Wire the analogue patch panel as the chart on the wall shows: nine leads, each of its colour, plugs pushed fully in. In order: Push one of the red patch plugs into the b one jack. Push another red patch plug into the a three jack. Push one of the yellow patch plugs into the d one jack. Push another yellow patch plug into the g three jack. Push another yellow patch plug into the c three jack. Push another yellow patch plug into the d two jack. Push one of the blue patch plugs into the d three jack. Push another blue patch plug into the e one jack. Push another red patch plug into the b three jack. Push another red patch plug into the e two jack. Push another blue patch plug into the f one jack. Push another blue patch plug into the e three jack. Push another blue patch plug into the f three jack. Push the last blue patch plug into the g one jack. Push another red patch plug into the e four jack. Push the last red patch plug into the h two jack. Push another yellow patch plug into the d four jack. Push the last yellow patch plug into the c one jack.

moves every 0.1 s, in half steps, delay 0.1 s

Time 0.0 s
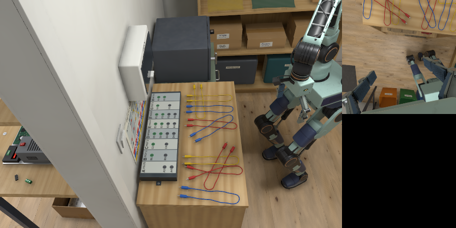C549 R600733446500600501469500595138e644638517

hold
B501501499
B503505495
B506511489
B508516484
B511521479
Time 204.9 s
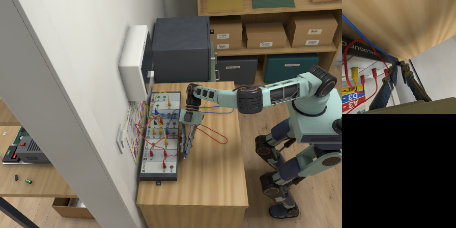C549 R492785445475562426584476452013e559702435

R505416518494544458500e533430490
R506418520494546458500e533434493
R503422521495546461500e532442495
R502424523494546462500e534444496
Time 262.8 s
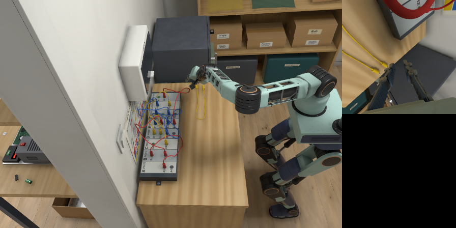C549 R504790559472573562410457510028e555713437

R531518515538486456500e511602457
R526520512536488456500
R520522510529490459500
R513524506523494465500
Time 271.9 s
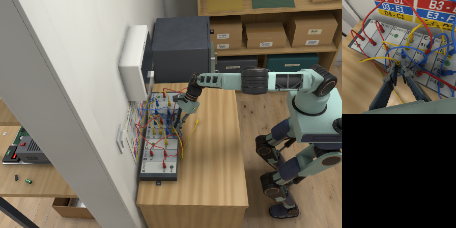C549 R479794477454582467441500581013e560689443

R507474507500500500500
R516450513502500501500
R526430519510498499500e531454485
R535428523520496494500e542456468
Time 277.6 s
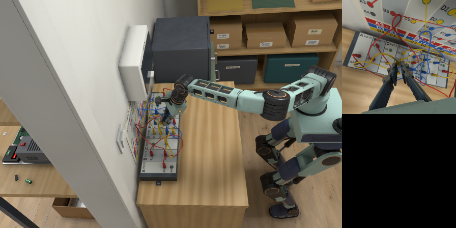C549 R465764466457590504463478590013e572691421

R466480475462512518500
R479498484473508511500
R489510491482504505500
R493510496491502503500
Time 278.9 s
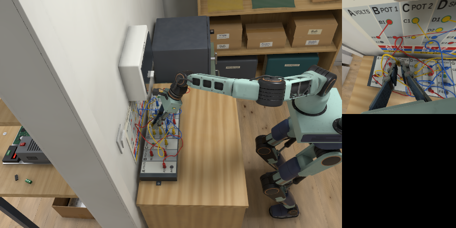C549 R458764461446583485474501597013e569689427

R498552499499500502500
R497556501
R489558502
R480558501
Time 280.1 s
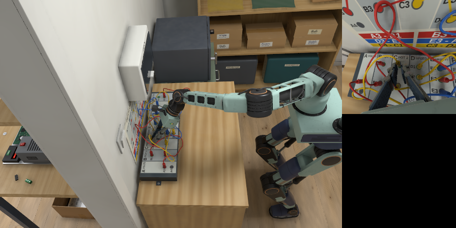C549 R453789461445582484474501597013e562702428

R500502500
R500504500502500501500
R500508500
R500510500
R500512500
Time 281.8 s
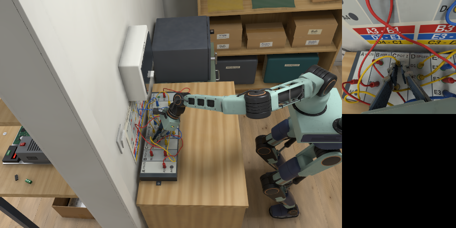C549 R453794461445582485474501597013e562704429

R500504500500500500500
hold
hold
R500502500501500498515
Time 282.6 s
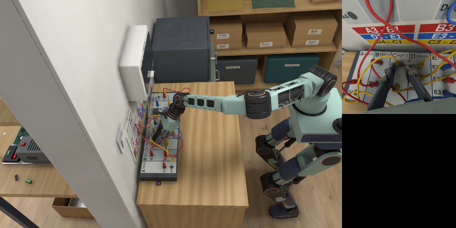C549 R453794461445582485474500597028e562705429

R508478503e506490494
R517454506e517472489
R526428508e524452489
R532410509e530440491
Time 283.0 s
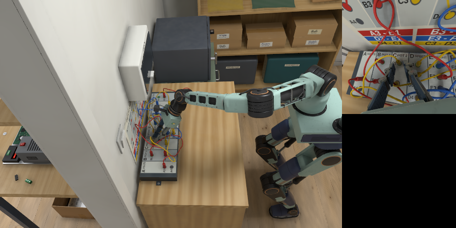C549 R457785462445582485474500597028e565699427

R536402511500500500500e534436491
R544406512e540436490
R569434514500502500500e551438481
R596468517500506500500e561444473
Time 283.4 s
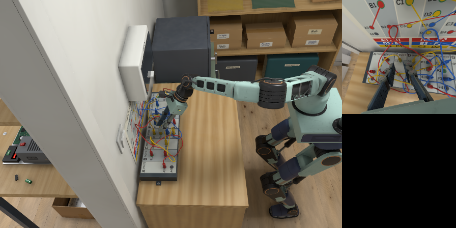C549 R470766465444582485475500597028e574685424

R609484519501510503500e570448469
R609486519501514503500e575454470
R606488517500516500500e575460470
R602490516500518500500e575464473
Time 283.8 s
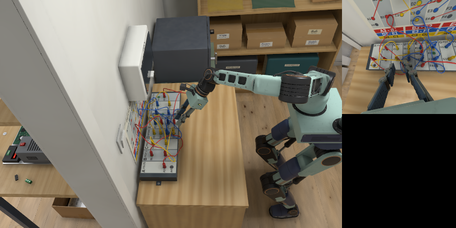C549 R491763468441580490484500599028e590674417

R588492515502516501500e569472476
R573494512502514501500e561480480
R557494511502512501500e549486487
R545496508500508500500e537490491
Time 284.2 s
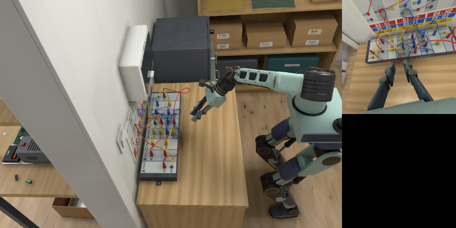C549 R508761471439579497495500600028e603669413

R526498505500504500500
hold
hold
hold
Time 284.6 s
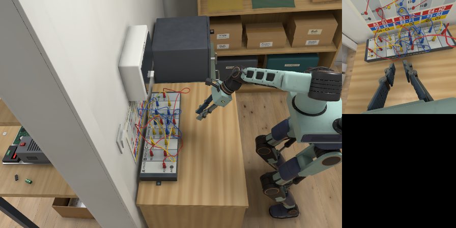C549 R511761471439579498496500600028e606669412

hold
hold
hold
hold
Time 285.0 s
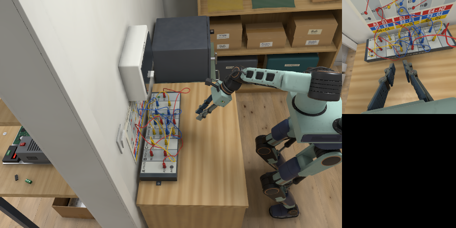C549 R511761471439579498496500600028e606669412

hold
hold
hold
hold
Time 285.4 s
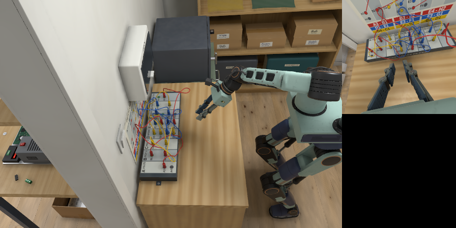C549 R511761471439579498496500600028e606669412

done
